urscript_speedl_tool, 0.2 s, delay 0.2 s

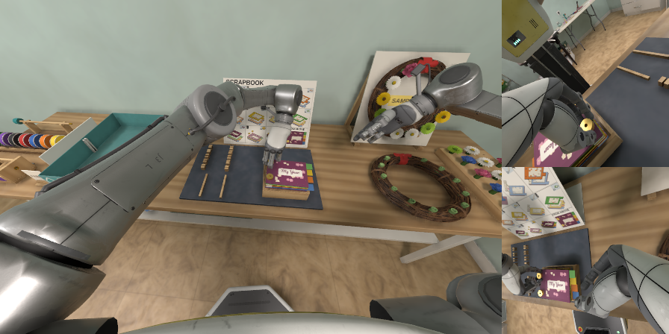R 346 334 428, -83 35 -43, 5 82 57, 5, tips 16 35 135, 17 66 135, 7 47 80, -11 44 71. L 74 469 452, 0 100 0, 33 0 94, 17, tips 16 -34 134, 26 -66 135, 6 -67 135, -11 -47 60. Base. Head -3 48. Camera 570, 0 75 67, 100 0 0

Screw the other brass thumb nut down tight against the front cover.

speedl(in_tool([0.000, 0.000, 0.000, 0.00, 0.00, 0.00]), a=5) # right
rq_move(242) # right
set_thumb([0.000, 0.000, 0.000]) # right
set_index([0.000, 0.000, 0.000]) # right
set_middle([0.000, 0.000, 0.000]) # right
set_ring([0.000, 0.000, 0.000]) # right
speedl(in_tool([-0.001, 0.000, -0.017, 0.00, -0.02, -0.60]), a=5) # left
rq_move(209) # left
set_thumb([0.000, 0.010, 0.000]) # left
set_index([0.002, -0.008, -0.004]) # left
set_middle([0.000, -0.009, 0.001]) # left
set_ring([0.000, 0.000, 0.000]) # left
set_base([0.000, 0.000, 0.00])
set_head([0.00, 0.00])
